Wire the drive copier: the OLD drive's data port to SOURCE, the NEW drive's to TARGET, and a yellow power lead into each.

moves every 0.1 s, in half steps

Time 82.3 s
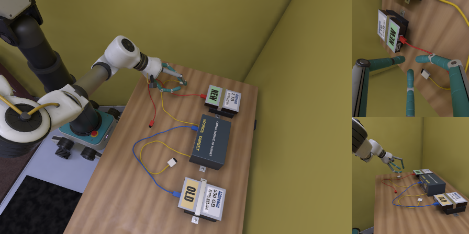C561 R516672381571569516432560543026t500481699i517510699m483510699e426599293

R483484487537514527500
R483486487535516528500
R484486488533518529500
R484488488531522528500
R484488488531524528500e489480477
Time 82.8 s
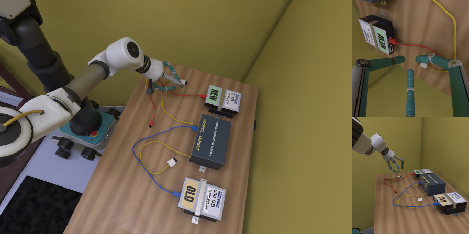C561 R511670379559577525430532564026t500481699i517510699m483510699e422595286

R483490487528526528500e490482478
R483490487525528527500e489484481
R480492486523530528500e491488484
R483492487521532527500
R481494488517534529500
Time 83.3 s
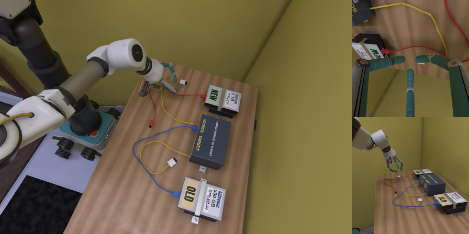C561 R507669376548583529442506582026t500481699i517510699m483510699e420593282

R483494487514536529500
R482496485508536530500
R482496485504536530500
R481496488498536529500
R481498488494536529500
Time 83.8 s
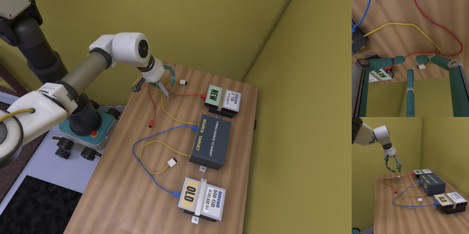C561 R503669372537591521467491594026t500481699i517510699m483510699e422591283

R482500490487536529500
R484502488481536527500
R485504490476534526500
R486506492472532523500
R486508492469530523500
